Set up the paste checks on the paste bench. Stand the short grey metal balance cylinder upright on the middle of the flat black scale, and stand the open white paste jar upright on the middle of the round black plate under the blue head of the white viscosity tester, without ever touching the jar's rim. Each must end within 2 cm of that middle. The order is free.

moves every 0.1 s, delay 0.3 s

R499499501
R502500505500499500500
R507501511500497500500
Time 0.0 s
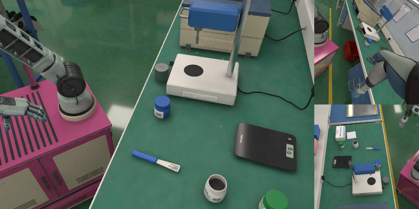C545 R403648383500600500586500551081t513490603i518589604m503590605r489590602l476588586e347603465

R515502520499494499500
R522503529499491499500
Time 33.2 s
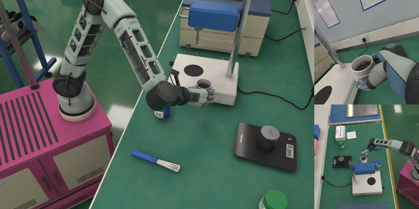C545 R543669443528550582594500467060t512507604i518578606m503580605r489578602l477575591e453602487

R496497553500496500500
R497500554500495500500
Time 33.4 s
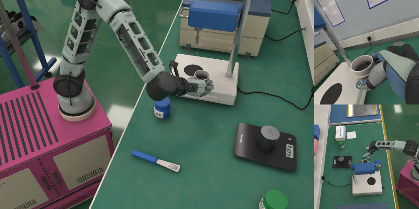C545 R543668455527550583595500469060t512507604i518578606m503580605r489578602l477575591e447598492

R497503552500495500500
R497506551500495500500
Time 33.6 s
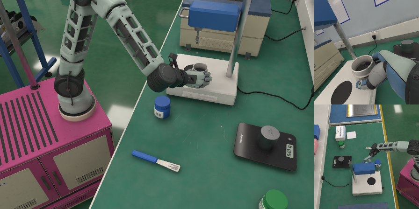C545 R542667466524550583596500472060t512507604i518578606m503580605r489578602l477575591e441595495

R498510547499494500500e496499512
R498514533
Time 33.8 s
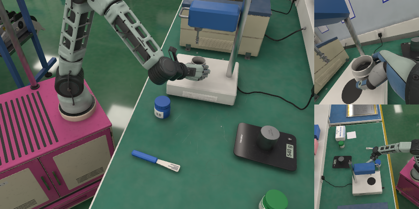C545 R542668478521550584597500475060t512507604i518578606m503580605r489578602l477575591e437594497

R498517520500497500500
R499514509
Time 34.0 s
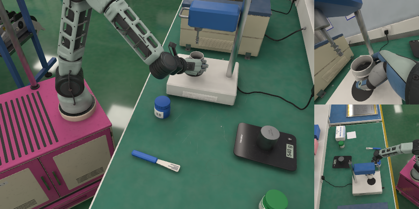C545 R542670489518550585598500479060t512507604i518578606m503580605r489578602l477575591e434593499

R499510502
R498507499
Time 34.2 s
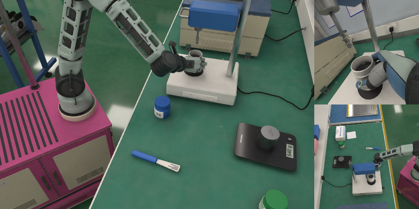C545 R541674495516550585598500482060t512507604i518578606m503580605r489578602l477575591e434593501

R498505500
R499502500
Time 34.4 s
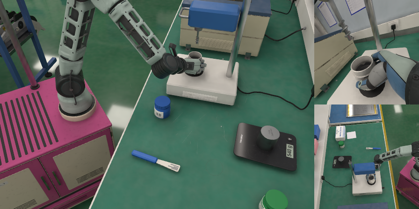C545 R542677497515550585599500483060t512507604i518578606m503580605r489578602l477575591e437594502

hold
hold
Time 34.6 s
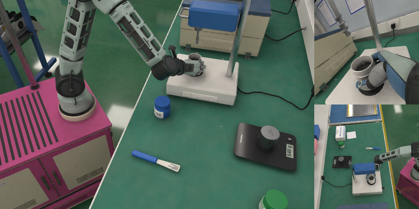C545 R541679496515550585599500483060t512507604i518578606m503580605r489578602l477575591e438594503

R499500500t502523497i499488501m500491500r500496500
Rt501508500i500496500m500497500r500499500
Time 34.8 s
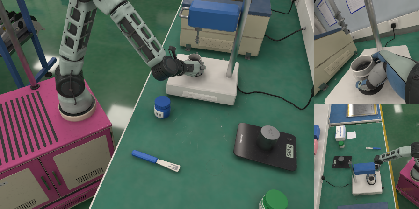C545 R542680497515550585599500483060t513507604i518578606m503580605r490578602l477575591e439595503

Rt500499500i500501500m500501500r500501500l500501500
Rt499498500i500502500m500502500r500502500l501500500
Rt500498500i500503500m500504500r500504500l500501500
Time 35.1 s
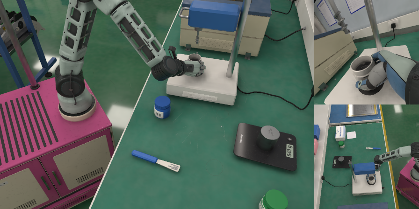C545 R542680497515550585599500483060t513507604i518578606m503580605r490578602l477575591e439595503

Rt500497500i499504500m500505500r500505500l500504499
Rt500485498i499507499m500508500r500508500l499511495
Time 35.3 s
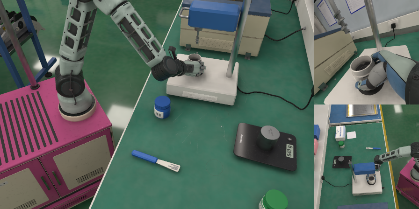C545 R542680497515550585599500483062t513505604i518579605m503580605r490579602l477575591e439595503

Rt500485498i499507499m500506500l500509496
Rt500489499r500506500
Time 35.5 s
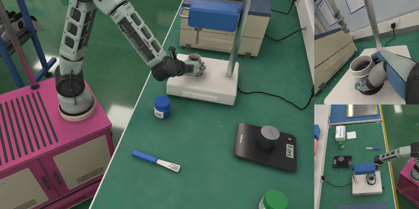C545 R542680496515550585599500483066t513503604i518581605m503582605r490580602l477576591e439595503

Rl500505497
hold
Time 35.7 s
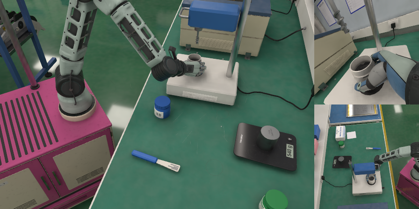C545 R542680496515550585599500483073t513500604i518585605m503586605r490584602l477580590e439595503

Rt500501500
R498497499
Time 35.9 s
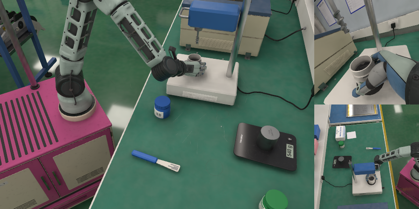C545 R542680496515550585599500483081t513489603i517589604m503589605r490588602l477585587e439595503

R498494494
R497491487
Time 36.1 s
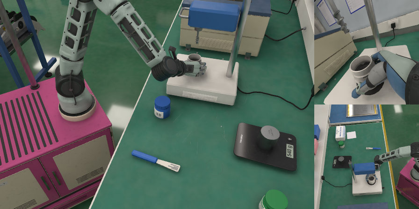C545 R542680496515550585599500483081t513489603i517589604m503590605r489590602l477586587e439595503

R495486477
R494480469
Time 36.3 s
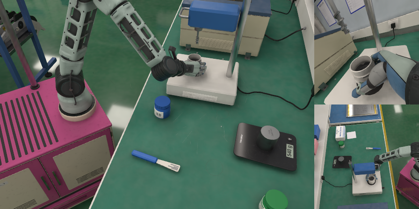C545 R541679496515550585599500483081t513489603i517588604m503590605r489590602l477586587e439595503

R492475462
R492473458
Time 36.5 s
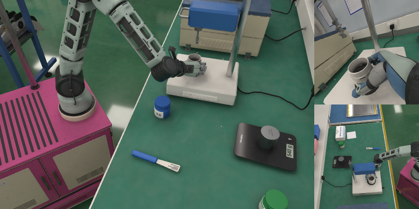C545 R541678493515550585599500483081t513489603i517588604m503590605r489590602l477586587e439595502

R492475460l499502499
R494480467
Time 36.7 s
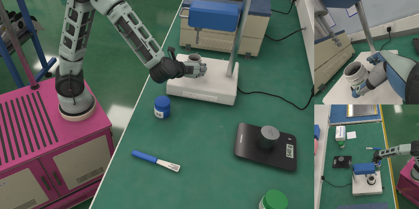C545 R540673485515550585599500483081t513489603i517588604m503590605r489590602l477586587e438594500

R495485477
R496490485
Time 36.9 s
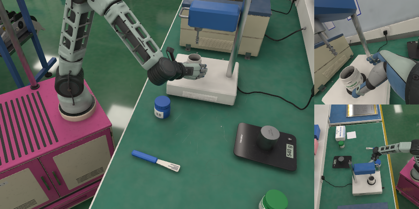C545 R538668476515550585599500483081t513489603i517588604m503590605r489590602l477586587e437594497

R497494493
hold
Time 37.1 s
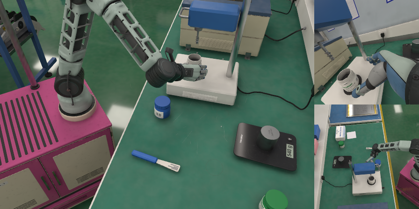C545 R537664469515550585599500483081t513489603i517588604m503590605r489590602l476587586e437594495

R499499501
hold
